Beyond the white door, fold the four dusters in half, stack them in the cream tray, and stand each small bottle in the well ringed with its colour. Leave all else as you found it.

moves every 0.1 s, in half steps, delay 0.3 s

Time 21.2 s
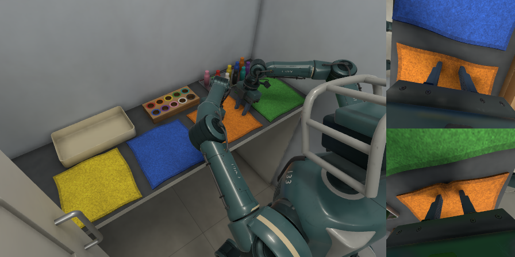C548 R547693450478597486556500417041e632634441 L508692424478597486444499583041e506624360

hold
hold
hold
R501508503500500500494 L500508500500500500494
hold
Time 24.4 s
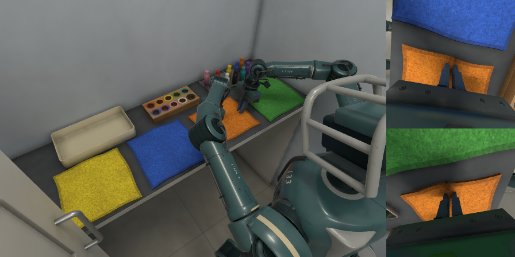C548 R547693450478597485557500418006e632634441 L508691424478597486444499583007e506624360

hold
hold
R500510500
hold
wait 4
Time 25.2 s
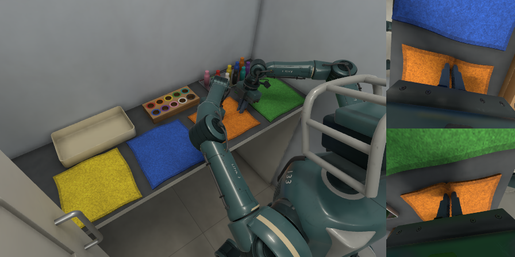C548 R547693450478596485557500418006e632634441 L508691424478597486444499583007e506625360

hold
hold
hold
R502508501
hold
hold
R500510500
L501506498
hold
L500508500
hold
hold
hold
hold
hold
hold
hold
hold
R502508501
hold
hold
R500510500
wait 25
R502500501 L501498498
R502492501 L501490498
R500478500500500500490 L500476500
R500464500 L500462500
R500452500 L500452500
R500446500 L498448499
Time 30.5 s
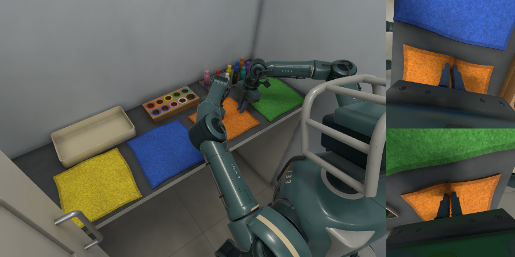C548 R547692450479597485557500418006e632634441 L508691424479597485444500583006e506624360

R500444500 L497444501
R497442501502502501500 L497442501502500501500
R492444503509502504500 L491444505508500506500
R484446506514500509500 L481446507513500510500
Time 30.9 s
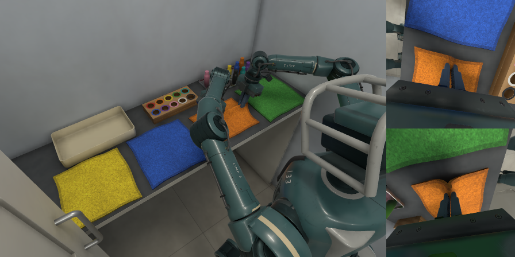C548 R547684450478597485557500418005e632630440 L508682424479597485444500583006e507620359

R475448506516500509500e493472492 L474448508515500511500
R470452508514500509500e486472491 L472452509514500509500
R472458509512500508500 L472460507512500508500
R474466508510500507500 L474466508510500507500
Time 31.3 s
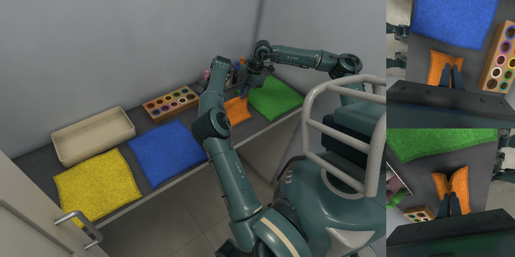C548 R546672451476597490556505417005e632626439 L506670425476596489444495583006e508614356

R481476507508500506500 L480474506506500505500
R488484503506500505500 L486484502505500504500
R493490501 L493492501
hold
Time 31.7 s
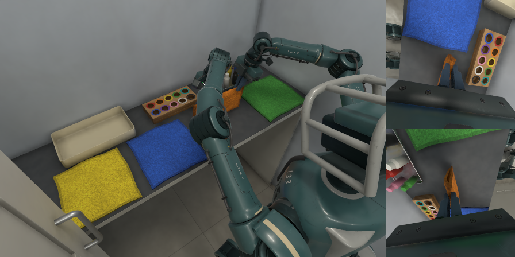C548 R539661453470595499555517418005e628621438 L500659427469595500445483581006e507609353

hold
hold
hold
hold
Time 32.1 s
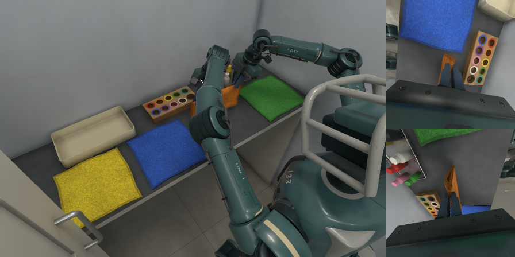C548 R537659453468595502555520419005e628620437 L498657427468595502445480581006e506608352

hold
R492500498502502501500 L491500500502502501500
R482498496 L478498499504504502500
R469494490504504502500 L466494498504504502500
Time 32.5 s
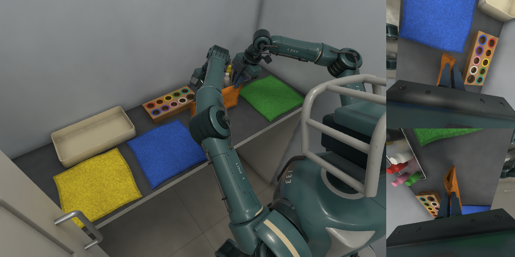C548 R537659453468595502555520419005e628620437 L498657427467595501445480581006e507608352

R460492486505508503500 L457492498505506503500
R450490484509510504500 L446490497507510503500
R443488480509510504500 L435488497509512504500
R439488479509510504500 L431488497510512502500
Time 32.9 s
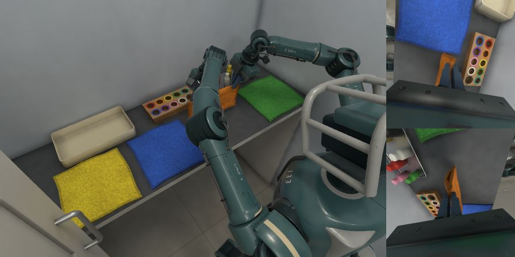C548 R534658452467594504553522418005e625619437 L494657427467594504447478582006e504608350

R439488479509512504500 L431490497508510502500
R439490479509512504500 L433490498507510503500
R439488481509512504500e445480475 L433488498509512504500
R439488481509512504500e445480472 L432488495509512504500
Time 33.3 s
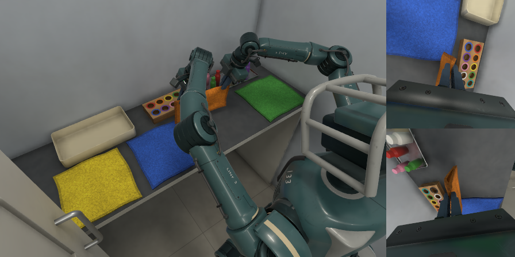C548 R522656448465593512547528416005e615616435 L481654426465593513454471584006e497607345

R439486479509512504500e445486472 L432488495509512504500
R439488479509510504500e444488470 L433488498509510504500
R439490479509510504500 L433488498509510504500
R439488479508512506500 L435488497509512504500
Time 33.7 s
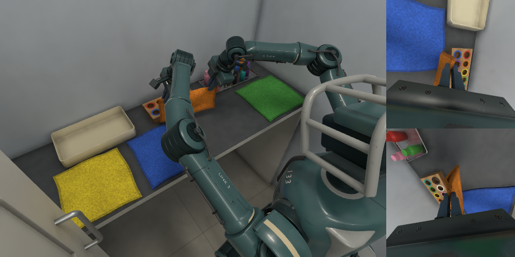C548 R509653444465591521538535414005e603612430 L466652426465591521462465586006e490608339

R441488480508512506500 L434488496509512504500
R441488480509512504500 L433488498509512504500
R441490480509510504500 L433488498509510504500
R449492481507510503500 L443490496507508503500
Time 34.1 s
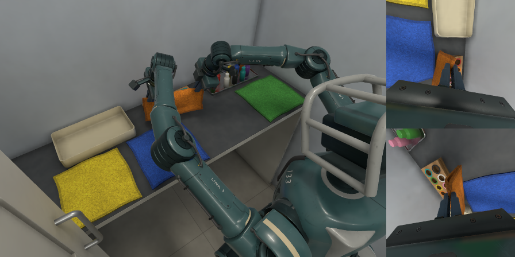C548 R497651440464589529531540414005e590610422 L453650425464589529469459586006e484610335

R458492485507508503500 L454490499506508505500
R469492490505506503500 L465494499505506504500
R479496493504504502500 L474496499504504502500
R488498497 L487498499
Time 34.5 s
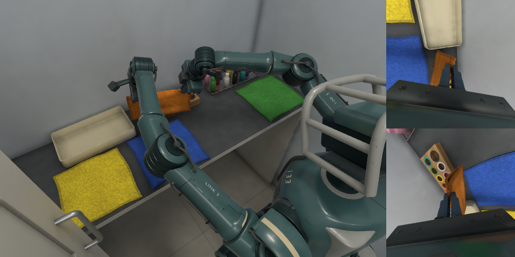C548 R483649435464585538522547414005e577611413 L438647424465585538478453585006e480613333

L496498498
hold
hold
hold
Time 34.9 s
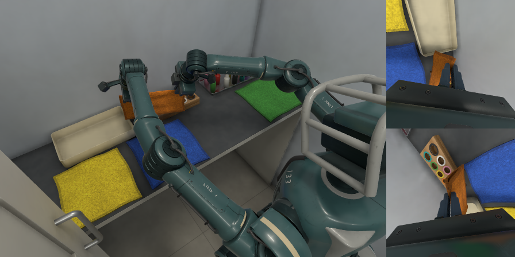C548 R478647433465584541519550415005e572612408 L432646424465584542482450585006e479615333

hold
hold
hold
hold
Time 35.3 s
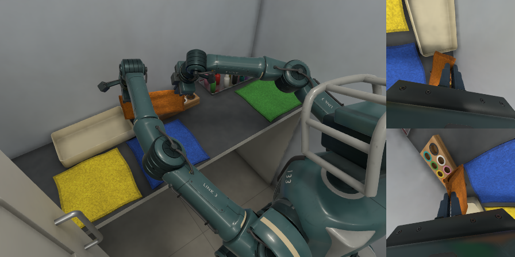C548 R478647433464584541519550415005e572612408 L432646424465584542482450585006e479615333

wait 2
B501500501
B508498508
B520494521
B534490536
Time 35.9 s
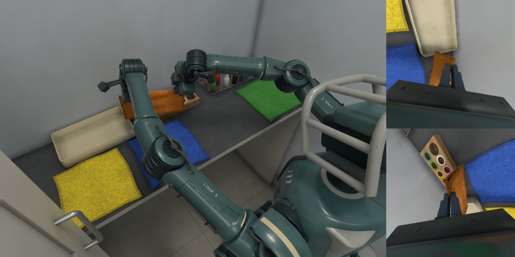C548 R478647433464584541519550415005e572612408 L432646424465584542482450585006e479615333

B546488547
B554486556
B558485561
B559484562
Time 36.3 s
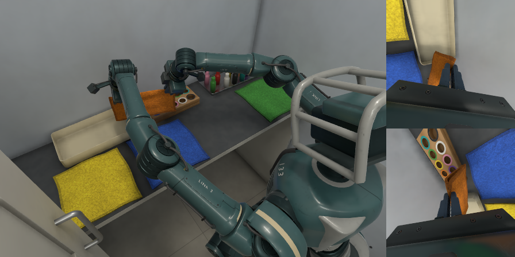C548 R466647434461584539525550417005e564612414 L420646421461584539475450583006e476615334

B557485559
B551487553
B542489544
B529492532
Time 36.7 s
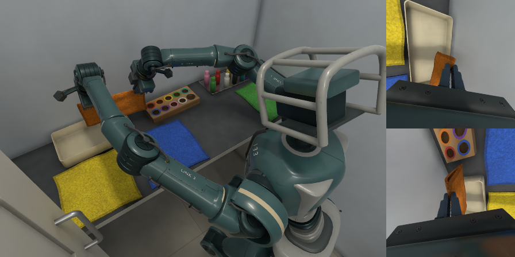C548 R435647433455584531540550423005e536612431 L393646412455584531461450577006e463615336

B516496518
hold
hold
R503498499
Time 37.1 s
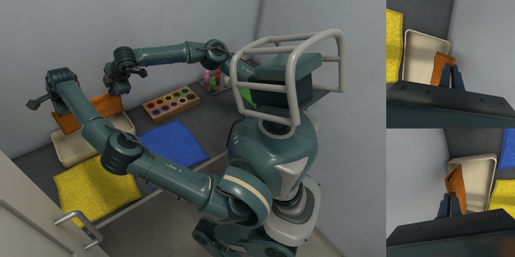C548 R415648429452584525549550428004e513612440 L375646403452584526452450572006e454615336

hold
hold
hold
hold
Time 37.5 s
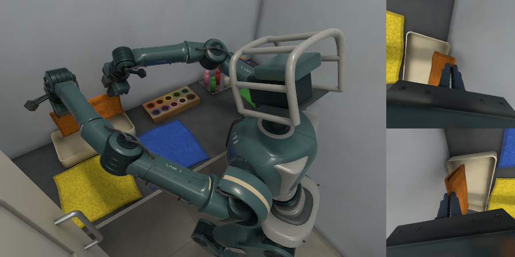C548 R415647429451584525549550428004e511612440 L376646403452584526452450572006e453615336

hold
hold
hold
hold
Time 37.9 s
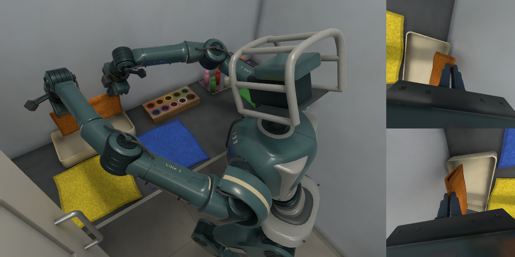C548 R415647429451584525549550428004e511612440 L375646403452584526452450572006e453615336

R495500502502500501500 L496500500
R489502504 L491502500502500501500
R484506506504500502500 L486506502504500502500
R481508507505500503500 L481508502505500504500
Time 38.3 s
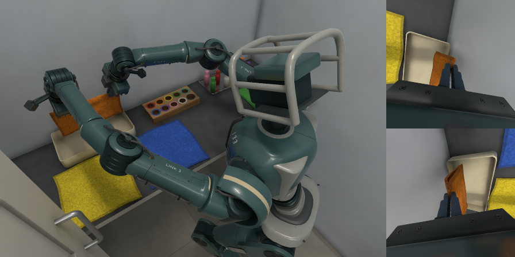C548 R415647429451584525549550428004e511612440 L375646403452584526452450572006e453615336

R476512509506500505500 L480512506506500505500
R474516512508500506500 L477516507506500505500
R478522514508500506500 L479522512506500505500
R482524516506500505500 L483528514506500505500
